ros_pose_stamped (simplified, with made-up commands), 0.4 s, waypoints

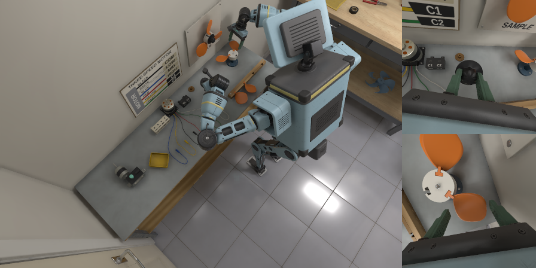R 638 -67 100, 2 23 -97, 100 2 2, 87. L 467 323 183, 65 -5 -76, -7 -100 0, 32. Base. Camera -204 843 1406, 32 -22 -92, -62 -78 -3
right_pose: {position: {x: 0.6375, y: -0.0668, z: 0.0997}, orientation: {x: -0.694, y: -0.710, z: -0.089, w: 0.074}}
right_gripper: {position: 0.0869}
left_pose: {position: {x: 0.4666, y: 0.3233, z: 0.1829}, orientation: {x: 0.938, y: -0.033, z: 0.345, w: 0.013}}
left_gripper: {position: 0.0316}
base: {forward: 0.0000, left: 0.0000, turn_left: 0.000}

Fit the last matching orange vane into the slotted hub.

right_pose: {position: {x: 0.5636, y: -0.0152, z: 0.1271}, orientation: {x: -0.741, y: -0.653, z: -0.124, w: 0.097}}
left_pose: {position: {x: 0.4664, y: 0.3227, z: 0.1830}, orientation: {x: 0.939, y: -0.035, z: 0.343, w: 0.016}}
left_gripper: {position: 0.0000}
base: {forward: 0.0000, left: 0.0001, turn_left: 0.000}
